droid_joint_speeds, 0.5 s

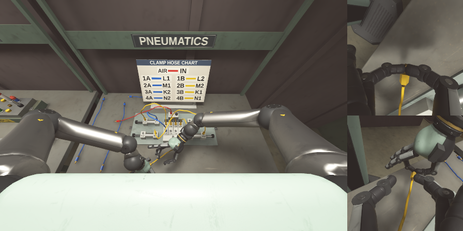R joints 60 28 -108 94 -37 32 86, 267 61 143, -60 67 -44, 55 74 39, 30, tips 0 -25 145, 23 103 129, 0 23 147, -23 42 148. L joints 62 41 -121 126 -54 -47 21, 236 163 59, 4 -5 -100, 81 59 0, 0, tips 0 9 128, 23 -88 141, 0 -7 130, -23 -87 141. Torso joints 924. Base. Head 0 57. Camera 125 1 817, 54 0 -84, 0 -100 0

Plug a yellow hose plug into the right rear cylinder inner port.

[-0.02, -0.21, 0.00, -0.15, 0.06, -0.02, 0.09, 0.76, 0.000, 0.000, 0.000, 0.000, 0.000, 0.000, 0.000, 0.000, 0.000, 0.000, -0.004, -0.001, -0.05, 0.01, 0.07, 0.12, -0.03, -0.20, 0.43, 1.00, 0.000, 0.000, 0.000, 0.000, 0.014, 0.006, 0.000, 0.000, -0.002, 0.000, 0.010, 0.005, 0.001, 0.000, 0.000, 0.000, 0.00, 0.00]
